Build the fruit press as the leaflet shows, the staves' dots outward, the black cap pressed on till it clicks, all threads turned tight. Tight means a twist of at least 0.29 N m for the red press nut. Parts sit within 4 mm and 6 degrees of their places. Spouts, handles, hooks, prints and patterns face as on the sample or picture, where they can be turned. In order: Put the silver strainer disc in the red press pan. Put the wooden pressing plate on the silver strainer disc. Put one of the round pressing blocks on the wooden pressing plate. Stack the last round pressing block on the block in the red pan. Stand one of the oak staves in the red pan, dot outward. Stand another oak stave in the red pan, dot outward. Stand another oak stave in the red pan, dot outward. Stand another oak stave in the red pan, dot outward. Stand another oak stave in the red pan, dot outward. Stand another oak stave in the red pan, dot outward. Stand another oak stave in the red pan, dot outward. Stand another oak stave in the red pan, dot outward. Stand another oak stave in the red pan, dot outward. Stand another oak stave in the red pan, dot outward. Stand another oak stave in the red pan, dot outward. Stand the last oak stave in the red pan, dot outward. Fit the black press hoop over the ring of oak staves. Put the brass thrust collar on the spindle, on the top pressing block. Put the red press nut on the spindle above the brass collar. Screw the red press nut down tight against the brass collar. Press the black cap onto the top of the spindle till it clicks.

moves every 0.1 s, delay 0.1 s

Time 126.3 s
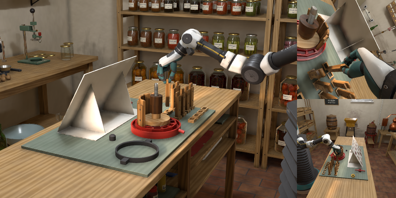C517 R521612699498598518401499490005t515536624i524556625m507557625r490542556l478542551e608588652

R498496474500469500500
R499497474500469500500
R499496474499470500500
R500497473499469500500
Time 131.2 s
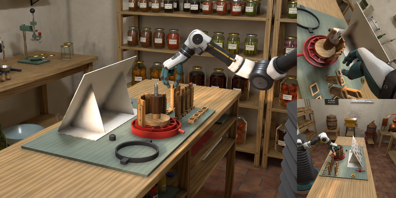C517 R526612682498600509401499486016t515531625i524562626m506562626r490540565l478540558e617594653

R513502514496531500500
R513505513496530500500
R511507511497527500500
R508507508498521501500
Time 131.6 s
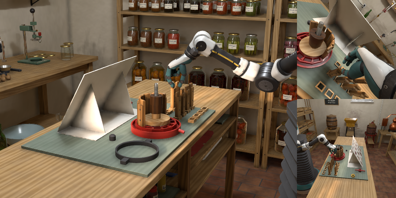C517 R531614688501600503404500527016t515531625i524562626m506562626r490540566l478540560e623597654

R505505503498514501500
R502502501499507500500
R501500499500503500500
hold
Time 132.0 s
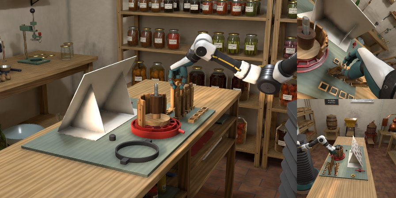C517 R533616690500600500410500544016t515531625i524562626m506562626r490540566l478540560e624599654

hold
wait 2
R501499499
R501502499
R501507499
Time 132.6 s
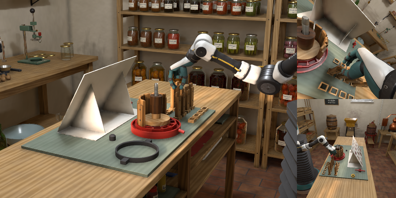C517 R533617690500600501410500544016t515531625i524562626m506562626r490540566l478540560e624599653

R500513498499499500500
R500517498t500506500i500493500m500494500
R500514498
R501509499t500506500i500493500m500494500
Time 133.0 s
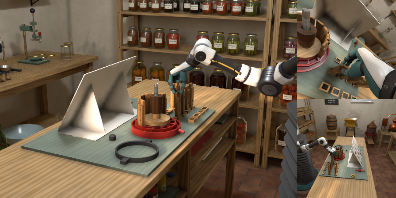C517 R533623689500600500410500543010t515534625i524559626m506559626r490540566l478540560e625601652

R501503499t500501499i499494499m500494499
Rt501505498i499496498m500498498
Rt501510497i499496498m500497498r500500497l501500498
Rt502512496
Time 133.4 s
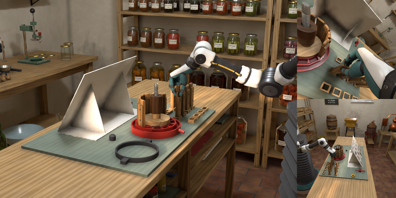C517 R533624689500600500410500543006t514535625i524555626m506556625r490540566l478540559e626602652

Rt502511497r500500497l501500497
Rt501509497i499495498m500496498r500500497
Rr500500497l501500498
R501496499r500500497l500500498
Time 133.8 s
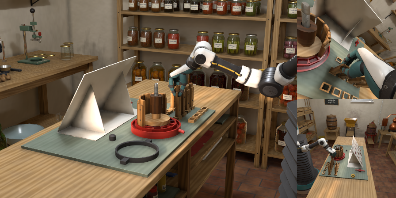C517 R533624689500600500410500543005t515536624i524556626m507556625r490540562l479540556e626602652

R501493499
R500486498r500501497l500500498
R500480496500501500500
R500475490500504500500r500501498l500501498
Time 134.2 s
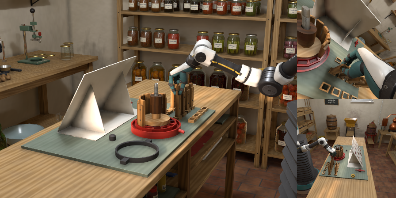C517 R533622689500600500410500543005t515536624i524556625m507556625r490540559l479540554e625601652

R500472481500506500500
R500473468500509500500r500501498l500501498
R500475458501512500500
R499480450501513500500
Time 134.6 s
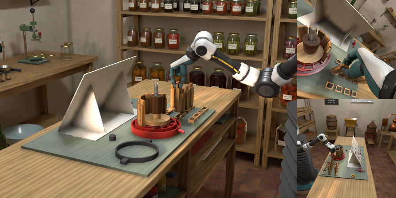C517 R533612681500600500415500552005t515536624i524555625m507556625r490541557l478541551e622602650

R497484445500513500500t502509497r499502499l500501500
R495489443500513500500
R493493443500514500500
R489500443500514500500
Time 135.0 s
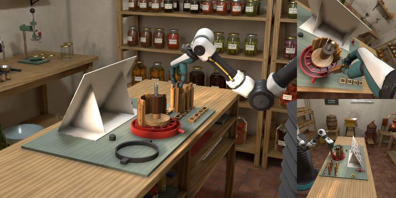C517 R531607660499600500426499567005t515536624i524556625m507556625r490543556l478542551e610609630

R486505445500513499500
R484508453501512499500
R484509462501511500500
R487508474500508500500
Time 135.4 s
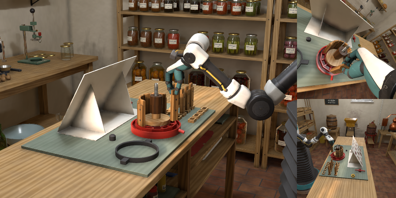C517 R525609640500600501439499579005t515536624i524556625m507556625r490543556l478542551e600610603

R492505484500504500500
R496502492500502500500
hold
R501498498
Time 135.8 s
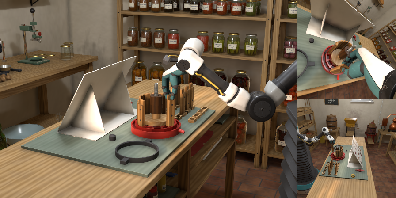C517 R522612634500600501444499583005t515536624i524556625m507556625r490543556l478542551e598609594

hold
hold
R499498501
R497498504500501500500
R494498509501502500500
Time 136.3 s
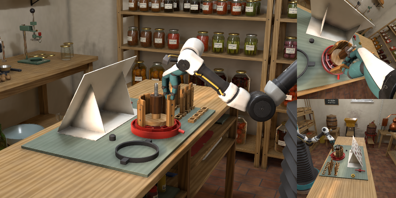C517 R522611634500600501444499583005t515536624i524556625m507556625r490543556l478542551e598608594

R492498512501503499500
R492501512
R494505508500502500500
R497509504
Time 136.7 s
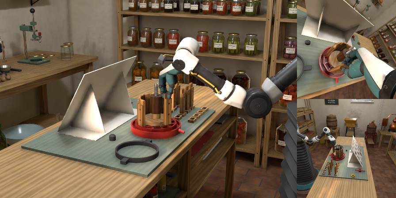C517 R518612639501600501446499584005t515536624i524556625m507556625r490543556l478542551e596606598

R500512501
R501513499
R501513499
R500510499
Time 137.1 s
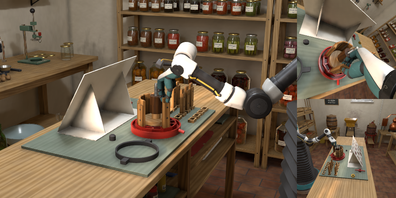C517 R517617640501600501447499585005t515536624i524556625m507556625r490543556l478542551e597608599

R500506500
hold
R501499499
hold
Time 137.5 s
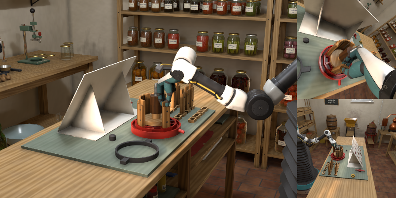C517 R517620640501600501447499585005t515536624i524556625m507556625r490543556l478542551e599609599

hold
R501498499t501505499i499498499m500498499
R501497499t500500501i500499500m500499500
R501495499t500498500i500502500m500502500
R501492499t500496500i500504500m500504500
R503485500501499500500t500496499i500505500m500505500
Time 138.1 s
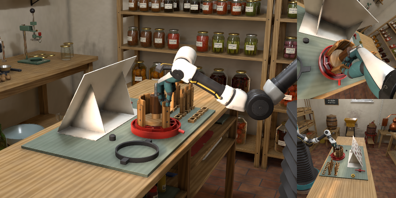C517 R517620640501600501447499585009t515534625i524557626m507558626r490543556l478542551e598608599

R506479504501498501500t500498500i500505500m500504500r500499502l500499501
R512477514501495501500r500498504l501498503
R519479525500491502500r501497505l501498506
R523487537500489502500i499500500r500499506l500500504
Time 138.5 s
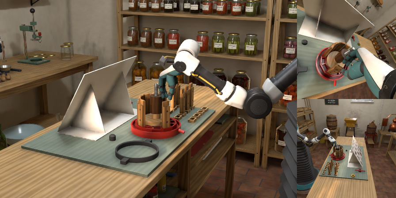C517 R520613644500600502443498582016t515531624i524562625m507562625r490541559l478540553e598608601

R523493546500488501500l500500502
R520498550500488500500r500500504l500500502
R518499552500488500500r500500502
R516501551499488500500r500500502
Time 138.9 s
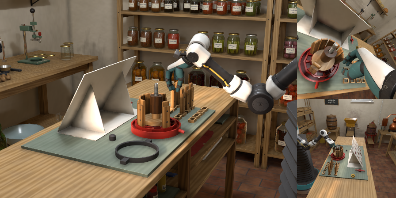C517 R528611663498600502430497572016t515531624i523562625m507562625r490540564l478540558e607610622

R515501551499488499500l501500501
R515502551499488499500
R515503551500488500500
R514506549500488500500l500499501
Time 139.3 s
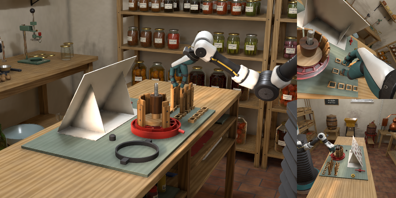C517 R534612684499600501419499559016t515531624i523562625m507562625r490541566l479540559e620604646

R513508545500488500500
R510507533499490500500
R507506521500492500500
R503503509
